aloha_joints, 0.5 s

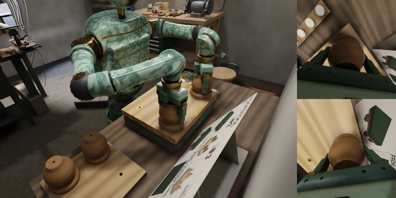R joints 98 38 -77 92 -136 123 -71, 558 -197 130, 0 1 -100, 99 -14 0, 97. L joints 98 16 -77 81 -141 126 58, 558 59 127, 0 0 -100, 61 -79 0, 96. Torso joints 231. Base. Camera 847 -623 568, -56 59 -58, 75 65 -7
[1.706, 0.281, -1.341, 1.422, -2.465, 2.194, 1.008, 0.87, 1.710, 0.659, -1.345, 1.606, -2.379, 2.155, -1.244, 0.88, 0.231, 0.000, 0.000, 0.000]

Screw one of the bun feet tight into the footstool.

[1.797, 0.299, -1.475, 1.434, -2.282, 2.047, 0.231, 0.79, 1.645, 0.644, -1.244, 1.606, -2.499, 2.260, -0.377, 0.79, 0.230, 0.000, 0.000, 0.000]
